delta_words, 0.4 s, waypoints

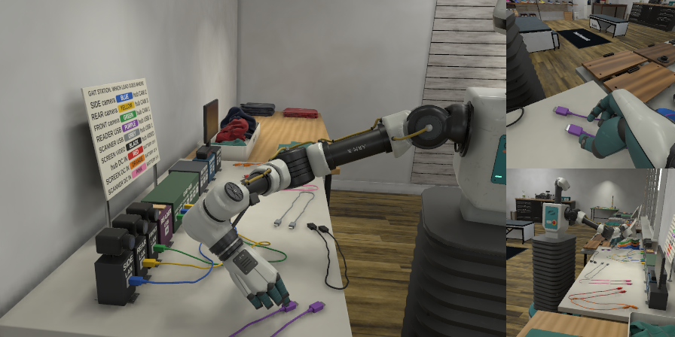R 65 483 707, 45 85 29, 54 1 -84, 13, tips 15 27 124, 15 67 126, 6 43 74, -10 40 66, -21 40 59. Base. Camera 1325, 1 28 96, 100 -2 0

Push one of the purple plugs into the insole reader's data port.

R right 6 down 4 away 2 tipaway 0 close 1t500500500i500500500m500500500l499500500 B500500500
